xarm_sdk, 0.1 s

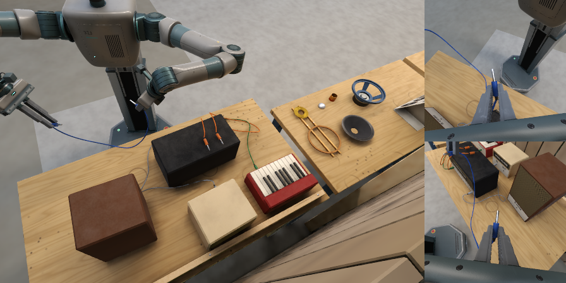R 567 -146 372, 19 53 -82, 94 -33 0, 12. L 482 178 361, -28 -47 -84, -86 51 0, 13. Base. Camera 1176 360 1168, -53 11 -84, 9 99 8
right.set_servo_cartesian([567.3, -146.5, 372.4, 179.9, -34.6, 70.5])
right.set_gripper_position(82)
left.set_servo_cartesian([482.2, 178.4, 361.0, -179.8, -32.8, -120.9])
left.set_gripper_position(84)
base.move(0.0, 0.0, 0.0)

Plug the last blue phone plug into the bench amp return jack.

right.set_servo_cartesian([566.4, -138.7, 376.4, 180.0, -35.0, 68.5])
right.set_gripper_position(0)
left.set_servo_cartesian([490.2, 186.9, 369.0, -179.8, -33.8, -108.9])
left.set_gripper_position(0)
base.move(0.0, -0.1, 0.0)
